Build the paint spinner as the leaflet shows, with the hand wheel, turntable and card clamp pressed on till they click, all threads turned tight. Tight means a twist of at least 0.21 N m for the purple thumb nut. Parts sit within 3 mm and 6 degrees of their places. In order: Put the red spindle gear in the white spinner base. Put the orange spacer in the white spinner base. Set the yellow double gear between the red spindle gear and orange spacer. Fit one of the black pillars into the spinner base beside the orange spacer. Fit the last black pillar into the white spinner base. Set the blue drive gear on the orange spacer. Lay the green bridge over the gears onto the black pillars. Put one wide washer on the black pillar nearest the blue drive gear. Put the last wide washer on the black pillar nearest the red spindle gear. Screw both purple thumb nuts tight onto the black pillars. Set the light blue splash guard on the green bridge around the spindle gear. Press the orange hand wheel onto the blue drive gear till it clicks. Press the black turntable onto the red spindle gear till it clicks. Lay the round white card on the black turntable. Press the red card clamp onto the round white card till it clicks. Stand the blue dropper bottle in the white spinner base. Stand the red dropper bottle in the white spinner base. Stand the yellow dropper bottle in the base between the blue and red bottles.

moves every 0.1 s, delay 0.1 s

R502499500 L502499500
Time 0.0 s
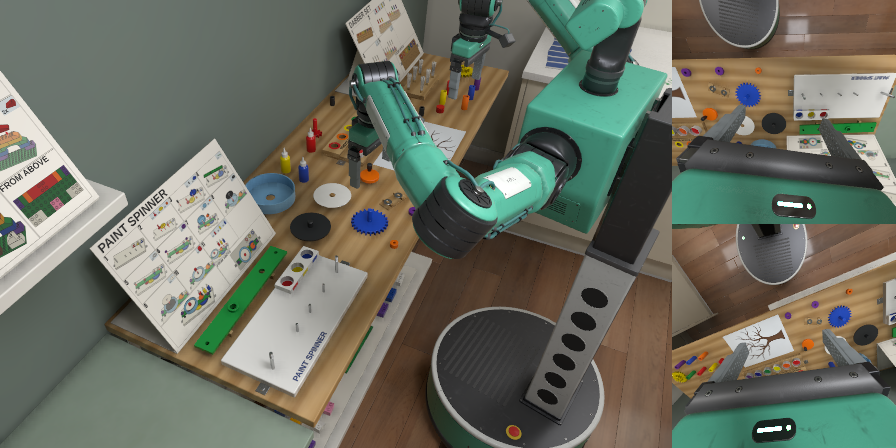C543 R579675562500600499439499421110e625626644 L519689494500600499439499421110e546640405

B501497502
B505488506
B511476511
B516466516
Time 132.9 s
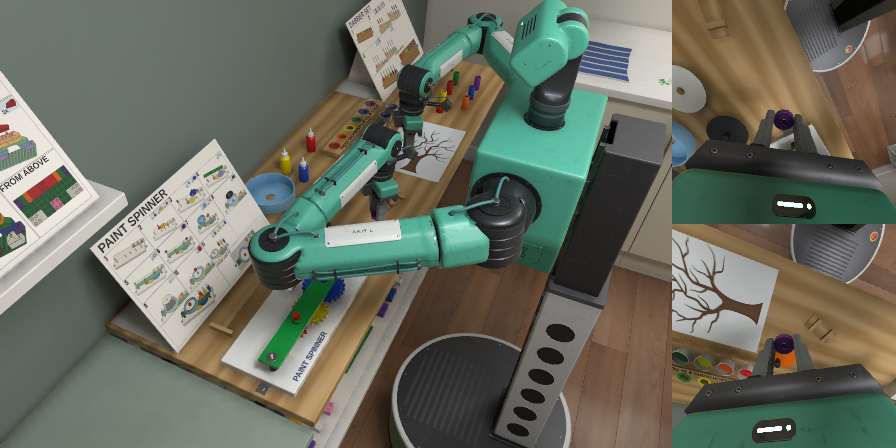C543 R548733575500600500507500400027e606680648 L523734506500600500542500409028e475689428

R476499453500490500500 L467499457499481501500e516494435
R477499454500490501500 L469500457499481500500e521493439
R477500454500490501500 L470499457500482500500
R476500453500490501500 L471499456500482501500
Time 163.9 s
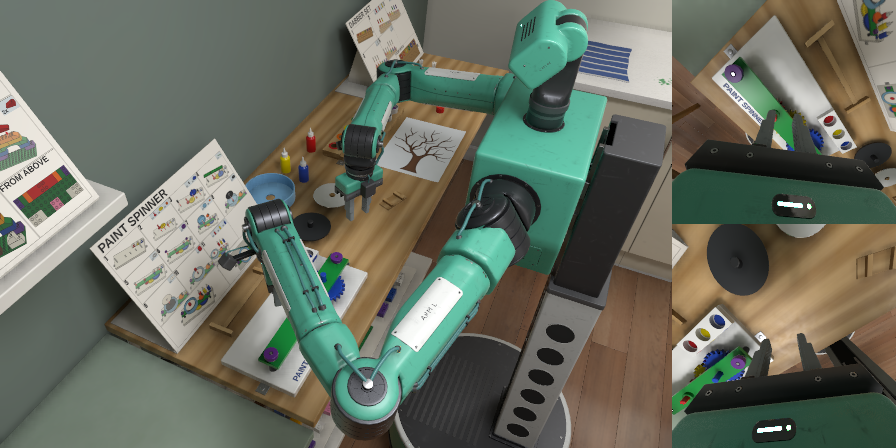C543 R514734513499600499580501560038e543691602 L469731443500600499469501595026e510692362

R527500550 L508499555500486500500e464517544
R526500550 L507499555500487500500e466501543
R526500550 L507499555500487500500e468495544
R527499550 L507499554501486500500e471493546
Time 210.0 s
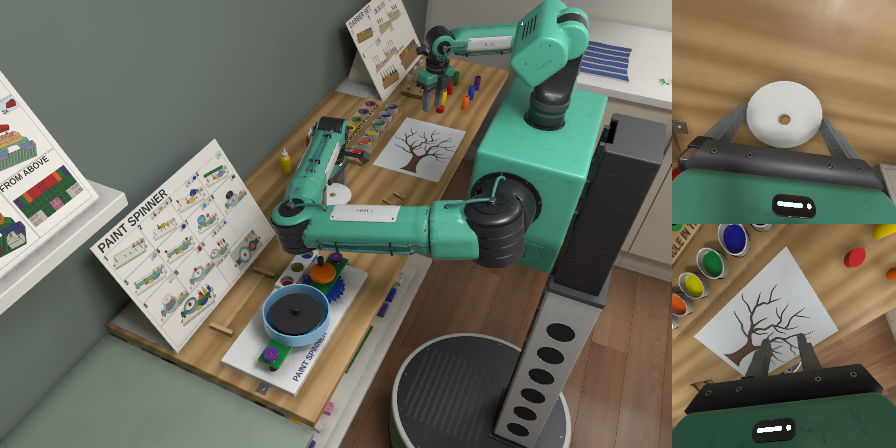C543 R574735636499600500581501559038e668680643 L496760558500600500456499410110e481703467

L501500499500500500497
hold
L500500498500500500497
L500500498500500500497
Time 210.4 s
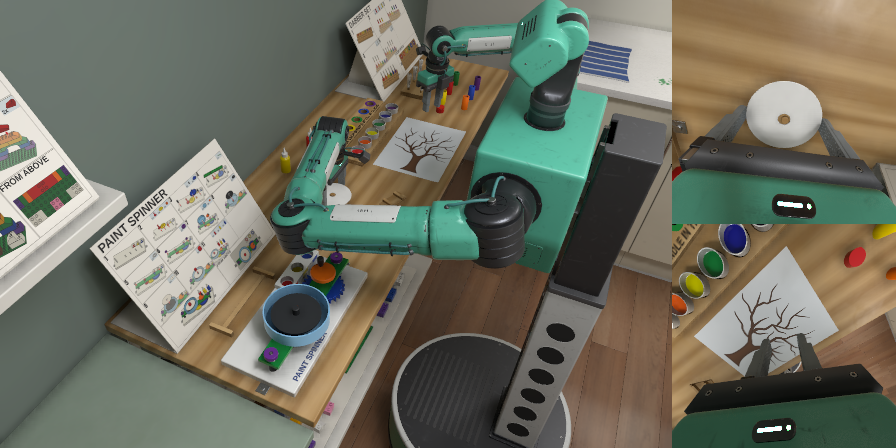C543 R574735636499600500581501559038e668680643 L496760558500600499456499410107e481703467

L500500499500500500497
L501500499500500500497
hold
R501499501500496500507 L501493498500500500497
R503499504500489500500 L501482498e498488502
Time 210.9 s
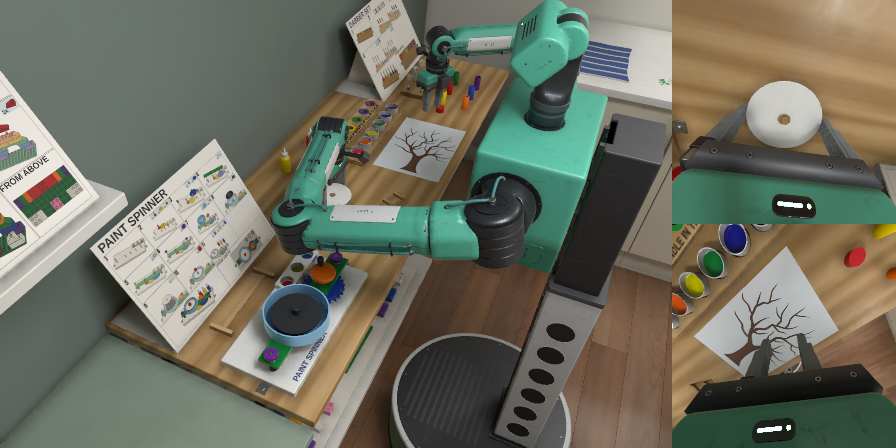C543 R574735636499600500580501560038e668680643 L497760558500600499456499410107e481703467

R504498507501484500500 L500468497
R505498508501482500500 L500455494
R505499508500481500500 L498452486
R504499509500481500500 L496454476
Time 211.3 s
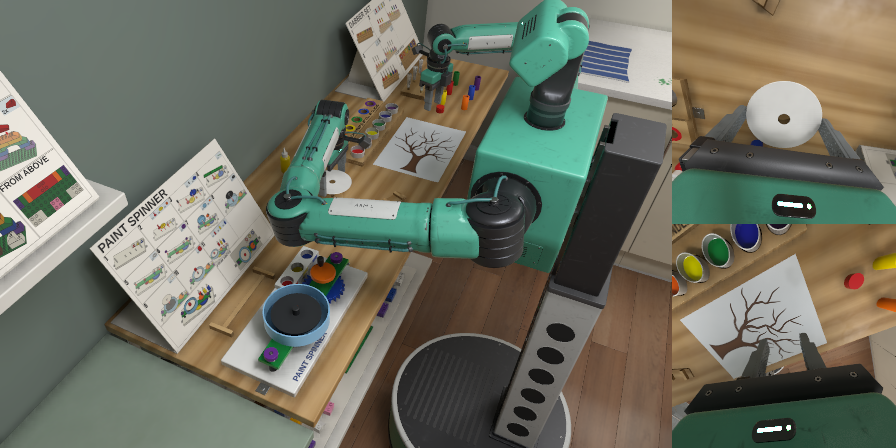C543 R576734640499600500563500577045e669679642 L496745557500600500456500410107e479696466

R504498509500481500500 L495463465
R504498508501481500500 L493477454e491487461
R504499507501482500500 L492489448
R504499508500482500500 L492496445
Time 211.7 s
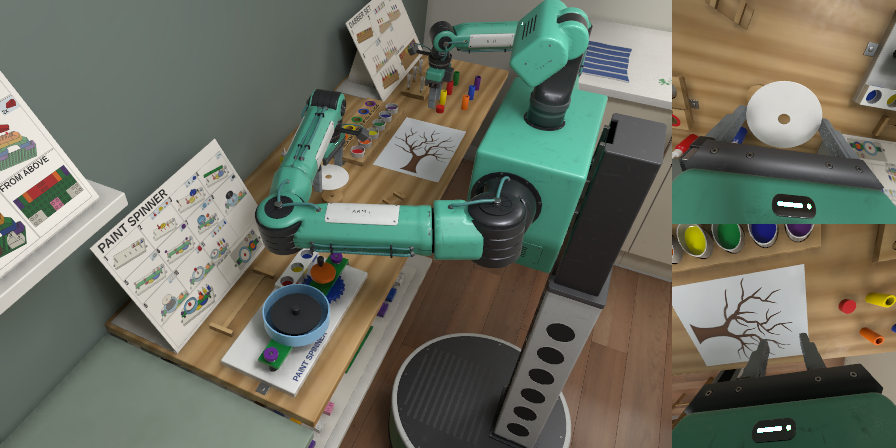C543 R577735645499600501538500593045e671679642 L494731540500600500457500410107e475689453

R504499508500481500500 L492499444499500500500
R504499508500481500500 L492500445
R504499508500481500500 L492501445
R504499508501481500500 L492501445
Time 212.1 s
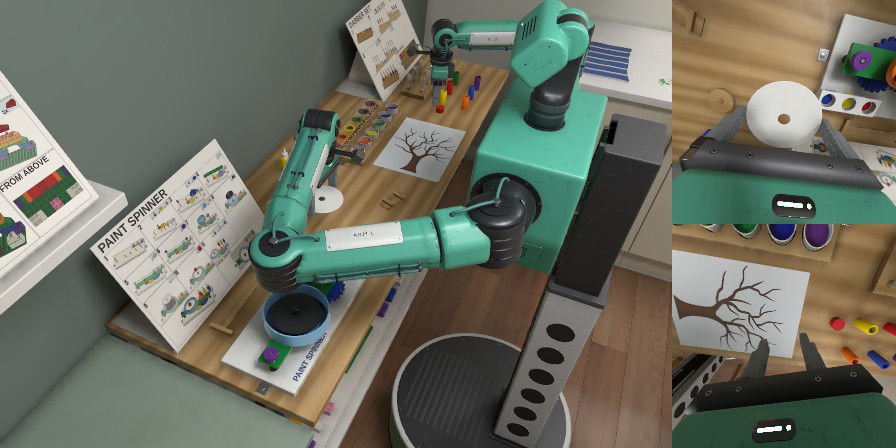C543 R579734649499600500510500600045e672679641 L490731516499600500456499410107e475689429

R504499507501481500500 L492500445e512496443
R504498507500482500500 L492499445
R504498507500482500500 L492499445
R504499507500481500500 L492500446
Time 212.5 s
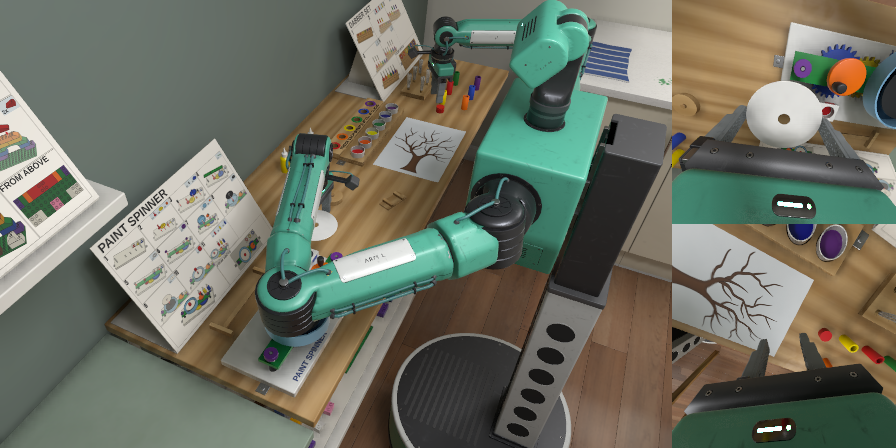C543 R580734653500600500481500598045e673678640 L487731492500600500456500410107e480688404

R504499508500481500500 L492500446
R505499510501481500500 L492500446
R505499511501481500500 L492500446
R505499511500481500500 L492499446
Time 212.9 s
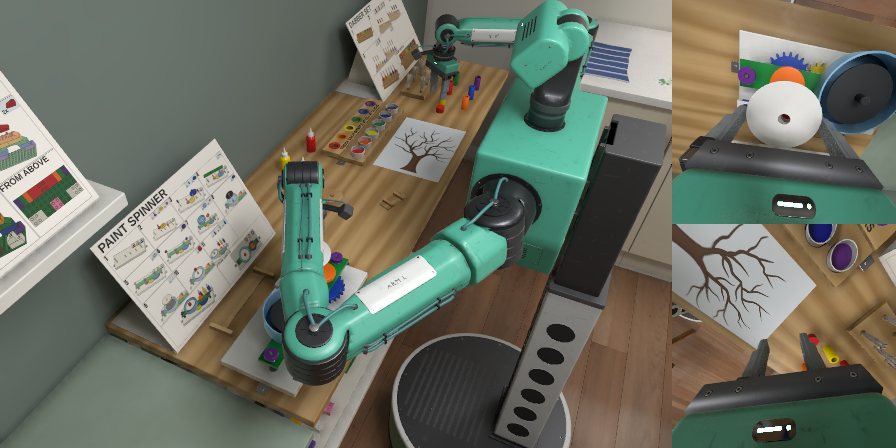C543 R582734657500600501453499588045e674678640 L483731469500600500456500410107e493687380

R505499511500482500500 L492499449
R505499511500481500500 L493500452
R505499511500481500500 L494501461
R506499511500481500500 L496502471
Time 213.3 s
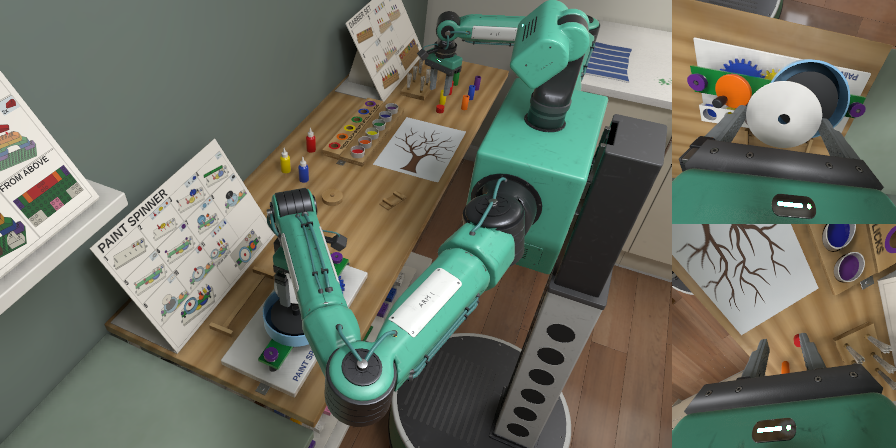C543 R584734662500600500429500570045e675678640 L480731447500600500456500410107e510684362

R505500510501481500500 L498503481
R505500510501481500500 L498503488
R504499509500482500500 L499502493
R504499509500482500500 L500502496
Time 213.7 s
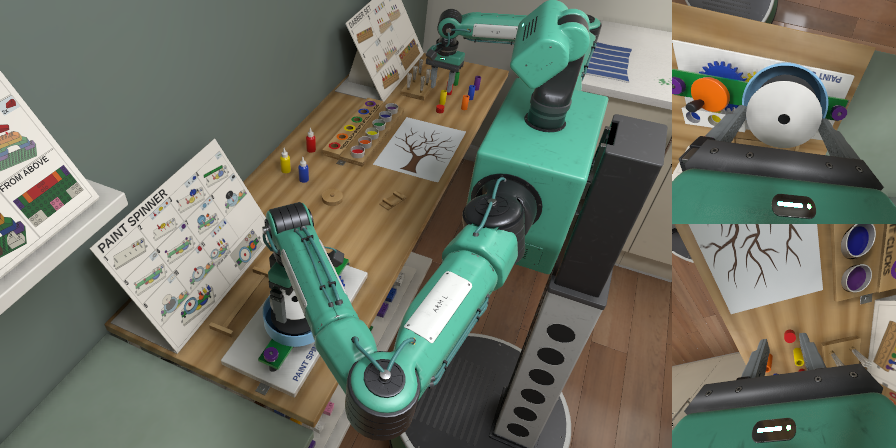C543 R586734667500600501412499547045e676677639 L478732439500600499456499410107e517682356

R504499508500481500500 L501502498
R504499507500481500500
R504500507500481500500
R504500507500481500500
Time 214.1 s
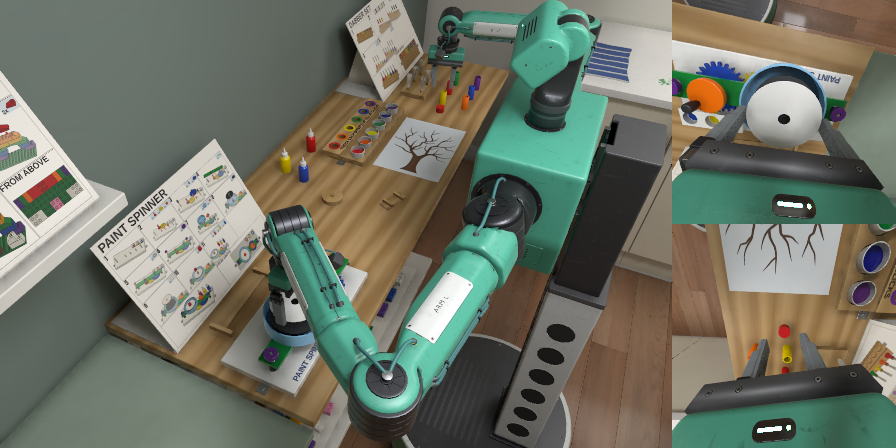C543 R587734671500600500402500519045e676677639 L478733439500600499457499410107e518682355

R504500506501482500500
R503499505501482500500
R504500506500481500500
R505503509500481500500e499505501 Le499499501
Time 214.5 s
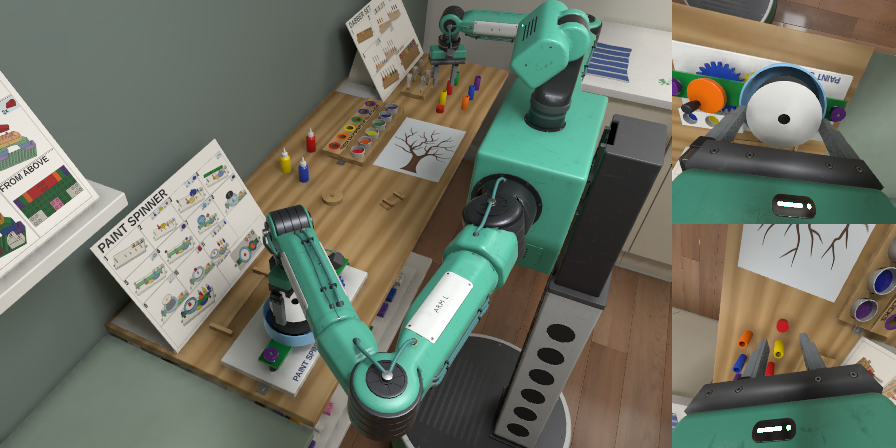C543 R589735674500600501400500491045e676677639 L479733439500600499457499410107e518682355

R504507508500481500500
R502510504500481500500
R502511500500481500500
R501509499501481500500
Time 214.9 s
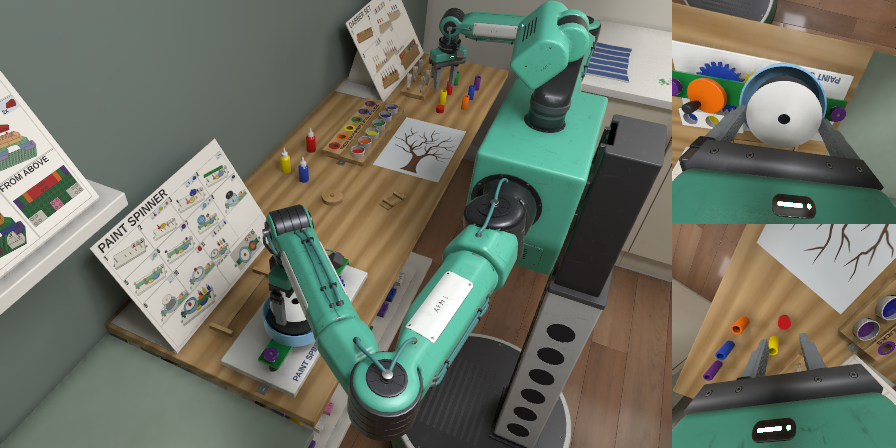C543 R590739677500600500408500462045e676678639 L479733439500600499456499410107e518682355

R501507499501483500500
R500507499500485500500
R500505499500489500500
R501502499500495500500
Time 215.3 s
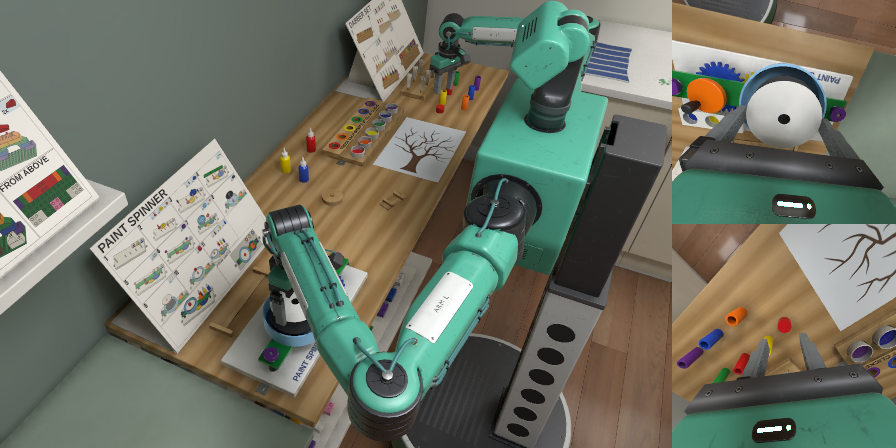C543 R590742677500600501420500440045e676678639 L479733439500600499457499410107e518682355

R501499499
hold
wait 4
L501500500
hold
